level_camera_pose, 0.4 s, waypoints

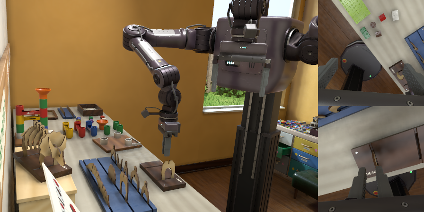R 53 386 987, 1 100 -5, -22 5 97, 16. L 212 98 723, 1 100 0, -97 0 24, 110. Camera 512, 1 21 98, 100 -7 0
R513597497501600495478505597016 L553525431501600500403500524110

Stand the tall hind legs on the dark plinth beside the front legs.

R500592483500600496523504597016
